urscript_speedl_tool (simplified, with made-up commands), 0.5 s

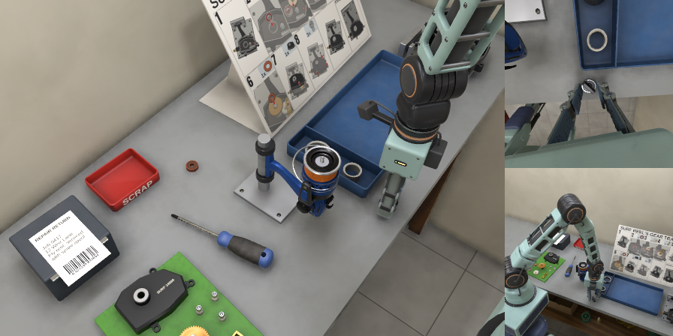R 232 717 500, 0 100 0, 47 0 88, 32. Base. Camera 746, -1 78 62, 100 2 0

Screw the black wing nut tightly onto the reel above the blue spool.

speedl(in_tool([0.000, 0.000, 0.000, 0.00, 0.00, 0.00]), a=5)
rq_move(255)
set_base([0.000, 0.000, 0.000])
